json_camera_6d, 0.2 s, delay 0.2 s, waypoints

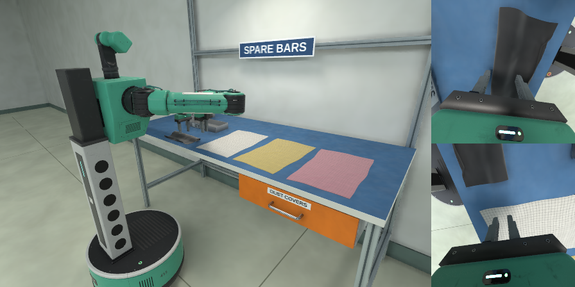R -68 -83 1450, 5 93 36, 70 -29 65, 20. L -213 -86 1603, 4 93 35, -70 28 -66, 58. Base. Camera 1332, -5 -93 -36
{"right": {"position": [-0.068, -0.083, 1.450], "rotation": [-0.708, -0.221, 0.670, 0.704, -0.291, 0.648], "gripper": 0.020}, "left": {"position": [-0.213, -0.086, 1.603], "rotation": [0.714, 0.219, -0.665, -0.699, 0.281, -0.658], "gripper": 0.058}, "base": [0.000, 0.000, 0.000]}

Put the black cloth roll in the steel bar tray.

{"right": {"position": [-0.060, -0.083, 1.448], "rotation": [-0.708, -0.219, 0.672, 0.704, -0.292, 0.647], "gripper": 0.020}, "left": {"position": [-0.213, -0.084, 1.604], "rotation": [0.714, 0.223, -0.663, -0.698, 0.292, -0.654], "gripper": 0.058}, "base": [0.000, 0.000, 0.000]}
